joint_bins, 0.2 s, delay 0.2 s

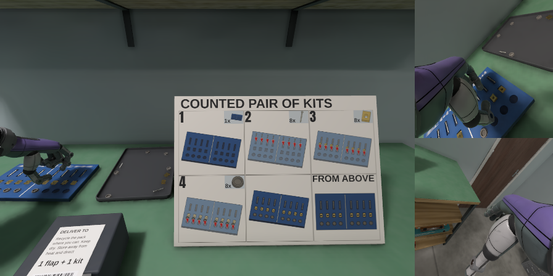R joints -52 63 134 130 106 -79 19, 332 -398 239, 18 0 -98, 98 0 18, 96, tips 15 -12 123, 21 106 124, 4 106 125, -13 107 122. L joints 111 138 -89 102 112 -39 -20, 208 654 42, 6 3 -100, -90 -42 -6, 13, tips 18 -27 107, 18 -67 108, 6 -43 74, -10 -40 66. Torso joints 256. Base. Head 45 27. Camera 194 65 368, 63 63 -45, 71 -71 0

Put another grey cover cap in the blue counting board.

128 128 127 129 128 129 128 255 128 128 128 128 128 128 128 128 128 128 128 128 108 118 141 143 47 132 238 33 128 128 128 128 128 128 128 128 128 128 128 128 129 128 128 128 128 128
